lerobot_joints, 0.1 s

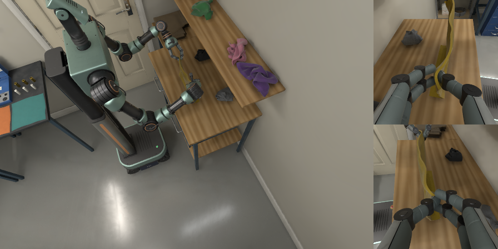R joints 19 11 100 58 -96 22, 540 -127 1034, 20 72 -67, 98 -15 14, 0, tips 0 -1 144, 12 6 146, -12 0 145. L joints 17 9 98 56 -95 20, 541 119 1017, 20 -72 -66, -98 -15 -13, 0, tips 0 8 146, 12 -8 148, -12 -5 146. Torso joints 807. Base. Camera 263 -921 2148, 11 43 -90, 93 -36 -6
{"right_j1.pos": 18.6, "right_j2.pos": 11.1, "right_j3.pos": 99.9, "right_j4.pos": 57.6, "right_j5.pos": -96.4, "right_j6.pos": 21.9, "right_grip.pos": 0, "right_thumb_x.pos": 0.0, "right_thumb_y.pos": -0.6, "right_thumb_z.pos": 144.3, "right_index_x.pos": 11.5, "right_index_y.pos": 6.5, "right_index_z.pos": 145.9, "right_middle_x.pos": -11.5, "right_middle_y.pos": -0.3, "right_middle_z.pos": 144.5, "left_j1.pos": 17.4, "left_j2.pos": 9.4, "left_j3.pos": 98.3, "left_j4.pos": 55.8, "left_j5.pos": -94.8, "left_j6.pos": 19.7, "left_grip.pos": 0, "left_thumb_x.pos": 0.0, "left_thumb_y.pos": 7.8, "left_thumb_z.pos": 146.3, "left_index_x.pos": 11.5, "left_index_y.pos": -8.2, "left_index_z.pos": 147.9, "left_middle_x.pos": -11.5, "left_middle_y.pos": -5.2, "left_middle_z.pos": 146.5, "t1.pos": 807.3, "forward.pos": 0.0, "left.pos": 0.0, "turn_left.pos": 0.0}

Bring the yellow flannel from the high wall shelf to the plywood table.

{"right_j1.pos": 15.5, "right_j2.pos": 11.6, "right_j3.pos": 101.8, "right_j4.pos": 58.0, "right_j5.pos": -95.4, "right_j6.pos": 21.3, "right_grip.pos": 0, "right_thumb_x.pos": 0.0, "right_thumb_y.pos": 19.2, "right_thumb_z.pos": 131.5, "right_index_x.pos": 11.5, "right_index_y.pos": -9.0, "right_index_z.pos": 138.1, "right_middle_x.pos": -11.5, "right_middle_y.pos": -12.0, "right_middle_z.pos": 138.3, "left_j1.pos": 14.4, "left_j2.pos": 9.8, "left_j3.pos": 100.2, "left_j4.pos": 56.1, "left_j5.pos": -93.9, "left_j6.pos": 19.2, "left_grip.pos": 0, "left_thumb_x.pos": 0.0, "left_thumb_y.pos": -16.8, "left_thumb_z.pos": 132.1, "left_index_x.pos": 11.5, "left_index_y.pos": 12.8, "left_index_z.pos": 137.9, "left_middle_x.pos": -11.5, "left_middle_y.pos": 12.0, "left_middle_z.pos": 137.7, "t1.pos": 807.3, "forward.pos": 0.1, "left.pos": 0.1, "turn_left.pos": 0.0}
